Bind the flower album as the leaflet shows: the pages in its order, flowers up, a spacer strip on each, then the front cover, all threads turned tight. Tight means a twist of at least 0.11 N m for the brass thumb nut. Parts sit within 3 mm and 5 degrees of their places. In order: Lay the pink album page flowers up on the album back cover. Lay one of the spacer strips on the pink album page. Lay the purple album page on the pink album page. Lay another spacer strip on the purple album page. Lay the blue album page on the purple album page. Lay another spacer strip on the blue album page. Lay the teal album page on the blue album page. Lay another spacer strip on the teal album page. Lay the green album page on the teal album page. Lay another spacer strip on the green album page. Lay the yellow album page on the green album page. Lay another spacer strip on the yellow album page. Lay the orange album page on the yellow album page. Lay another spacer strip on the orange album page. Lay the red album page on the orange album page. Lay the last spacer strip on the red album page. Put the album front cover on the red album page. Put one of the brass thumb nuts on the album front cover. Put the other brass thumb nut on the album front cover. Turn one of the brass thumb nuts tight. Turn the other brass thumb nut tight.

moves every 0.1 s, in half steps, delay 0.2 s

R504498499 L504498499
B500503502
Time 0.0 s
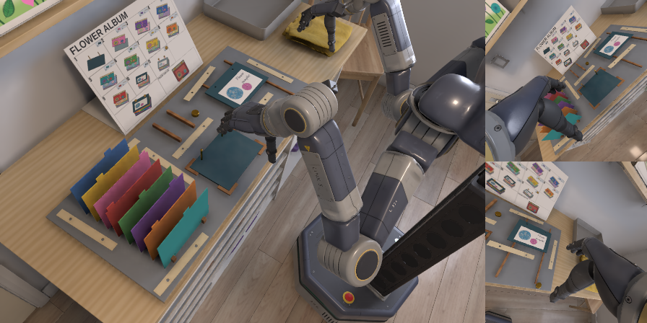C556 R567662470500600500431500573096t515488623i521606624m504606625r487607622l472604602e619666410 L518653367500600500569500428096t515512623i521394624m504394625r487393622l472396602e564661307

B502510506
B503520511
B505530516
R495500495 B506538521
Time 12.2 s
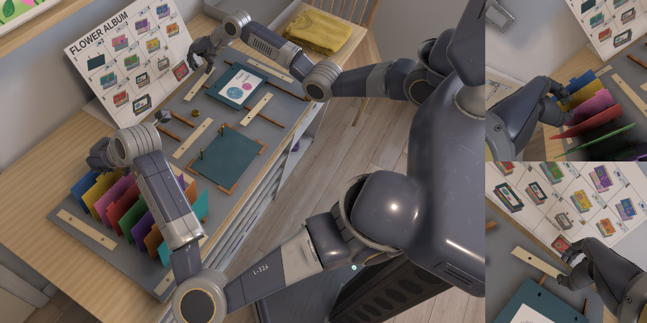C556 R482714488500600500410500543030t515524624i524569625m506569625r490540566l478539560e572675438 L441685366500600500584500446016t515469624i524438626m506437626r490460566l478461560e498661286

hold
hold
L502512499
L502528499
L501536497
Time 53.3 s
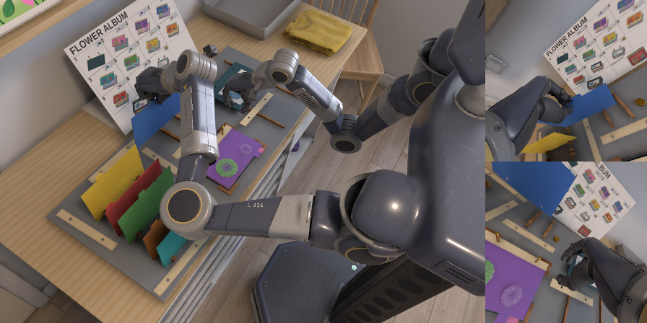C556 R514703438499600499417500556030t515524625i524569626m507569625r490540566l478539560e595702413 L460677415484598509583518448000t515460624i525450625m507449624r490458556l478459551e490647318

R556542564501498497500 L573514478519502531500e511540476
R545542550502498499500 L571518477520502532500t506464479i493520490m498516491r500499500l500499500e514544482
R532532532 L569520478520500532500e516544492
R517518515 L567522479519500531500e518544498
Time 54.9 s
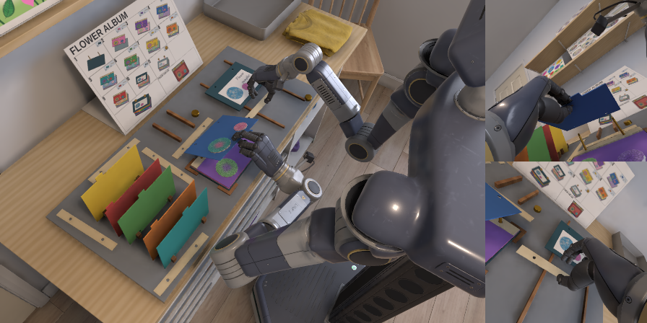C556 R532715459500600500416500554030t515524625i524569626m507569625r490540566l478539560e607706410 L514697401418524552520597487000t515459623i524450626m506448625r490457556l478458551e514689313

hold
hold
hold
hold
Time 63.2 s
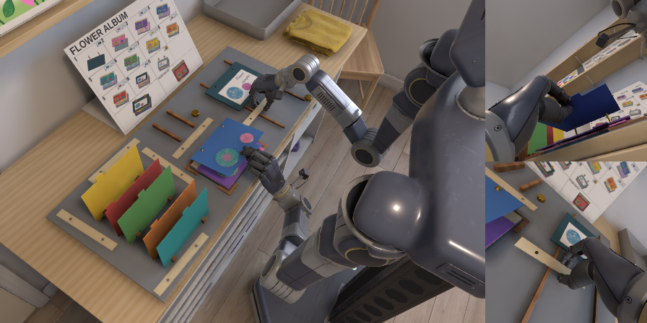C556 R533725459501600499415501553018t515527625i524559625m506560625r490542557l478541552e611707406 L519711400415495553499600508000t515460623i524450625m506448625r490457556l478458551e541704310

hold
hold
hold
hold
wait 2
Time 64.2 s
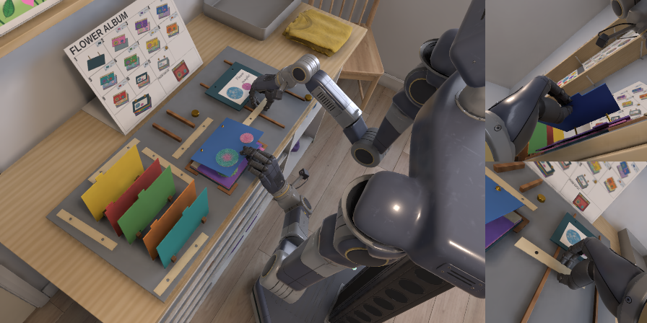C556 R533725459501600499415501553018t515527625i524559625m506560625r490542557l478541552e611707406 L519711400415495553499600508000t515460623i524450625m506448625r490457556l478458551e541704310

L503512498t500501500i501499500m499499500
L502514499t500502500i501497500m498497500
L500510500498500497500t500502499i501494500m499497499
L498506501494500494500t501505500i501488500m500493500r500501502l500501501
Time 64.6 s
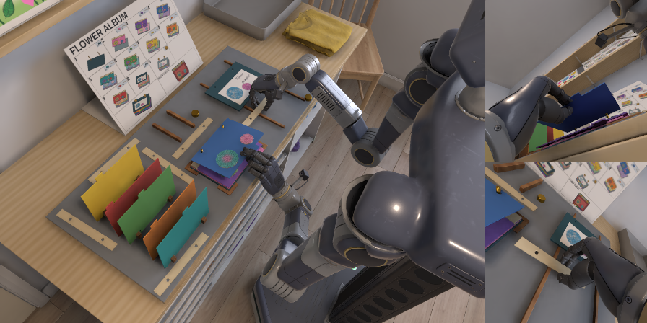C556 R533725459501600499415501553018t514527625i524560625m506560625r490542557l478541552e611707406 L519712400415495553499600508000t514462624i523448626m507447626r490457556l478458551e541704310

L497506499491500494500t501507500i501485499m500493500r500502504l501502503
R500500500 L497506499490500492500i500491499r500501503l501502506
R500488500 L498506501490500492500t500502500i500497499m500497500r500501506l500500504
R499472498 L500504500490502492500i500501500l500500502
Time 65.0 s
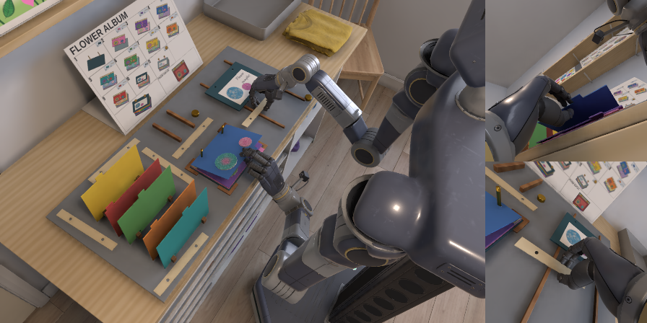C556 R533725460501600499415501553018t514527625i524560625m506560625r490542557l478541552e611707406 L519715400415500553503600504013t515468624i524440626m506441625r490458558l478459552e542704309

R495454492m500496499 L500504500493502493500r500501505l500500502
R486444481500500500500 L502502496494500494500r500500502
R468440464498500497500 L514502489495500496500r500500502e504500488
R454440449497500495500 L528500480l501500501
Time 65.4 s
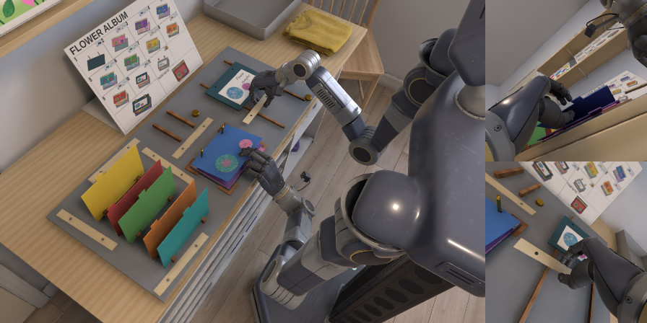C556 R532720459500600499415501553018t513528625i524560626m506561625r490542557l478541552e609706408 L518716400416509553509600497018t515470624i524437625m506438625r490460564l478460557e541704306

R446450440496500493500 L543498471
R440466431496500493500 L547492466499500498500
R436482427496500493500 L523478469493500488500l500501501
R436494427495500492500t503511498m500495498 L496462472486500478500t500499500
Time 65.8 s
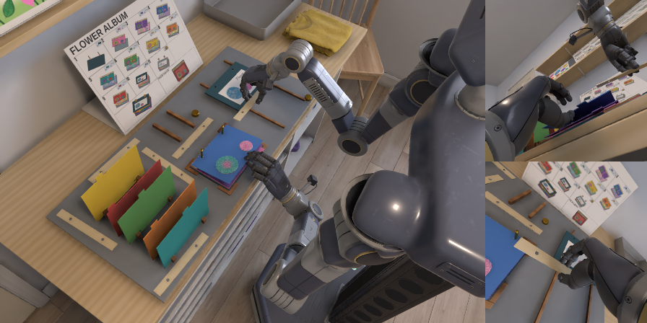C556 R523708449504600497415505553017t513528625i524560626m506561626r490542557l478541552e599703414 L524717396416512553511599495018t515470624i524437625m506438625r490460566l478460559e541704304

R436502427495500492500 L480454475483500473500
R436506427494500494500 L474450476479500471500
R441508433495500496500 L471448476479500471500
R450508442497500495500 L472448478479500471500
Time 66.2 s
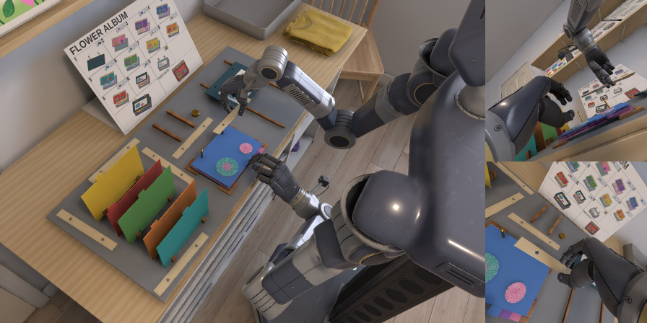C556 R509706433510599494416512553017t514528625i524560626m506561625r490542557l478541552e587698415 L525710390419529551525596486017t515469624i524437625m506438625r490460566l478461559e529699300

R464508457498500497500 L472448478479500471500
R478506472497500499500 L469446477481500469500e485478460
R490502487 L466444472481500469500e491478456
R498498497 L462440462481500469500
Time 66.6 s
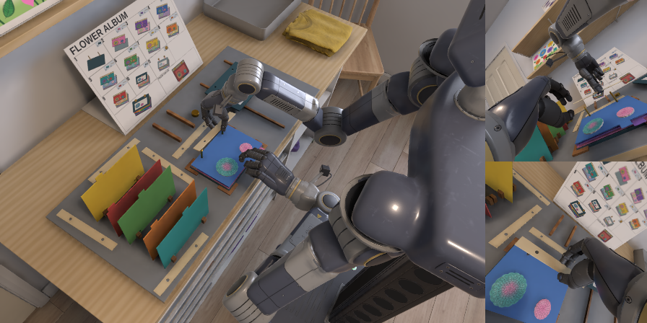C556 R497708420514599491417517553017t515528625i524560626m506561625r490542557l478541552e578694413 L518700385429555544547583471017t515469624i524437625m506438625r490460566l478461559e520691292

L455438450481500469500
L450442442481500469500
L448458436478500469500
L448478436478500469500
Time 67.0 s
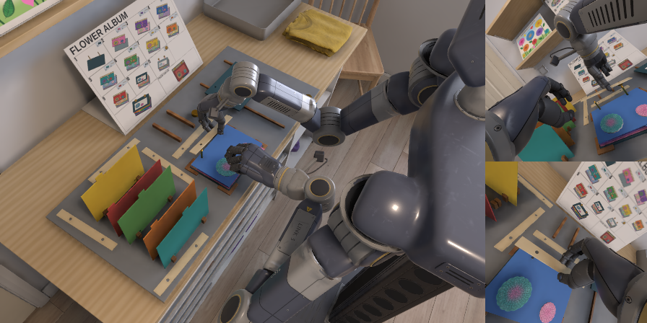C556 R496708418514599490417517552017t515528625i524560626m506561625r490542557l478541552e577693412 L510688376446577534565564459017t515469624i524437625m506438625r490460566l478461559e518685281

L447490439481500469500
L446496437480500468500e507448439
L448502436480500468500e504444446
L447506439481500469500e505448455
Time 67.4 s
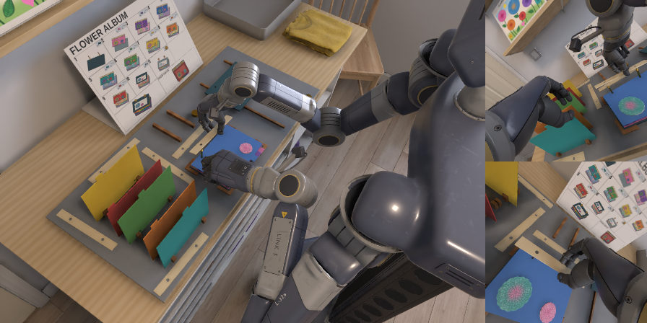C556 R496708418514599490417517552017t515528625i524560626m506561625r490542557l478541552e577694412 L498683361466592521577540451017t515469624i524437625m506438625r490460566l478461559e520677267

L450508442482500471500
L455508448485500472500
L468506461489500479500
L482504476492500486500
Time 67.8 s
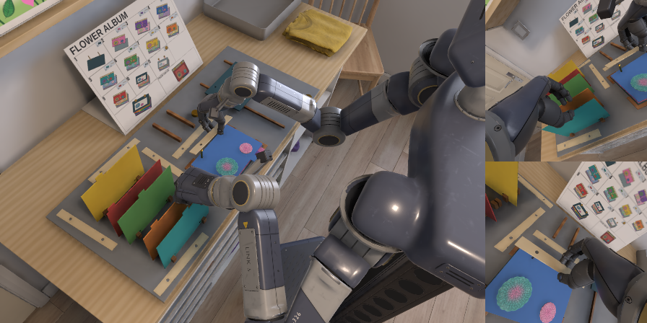C556 R496708418514599490417517552017t515528625i524560626m506561625r490542557l478541552e578693412 L487684347488599507584514447017t515469624i524437625m506438625r490460566l478461559e521666256

L493502488
hold
hold
hold
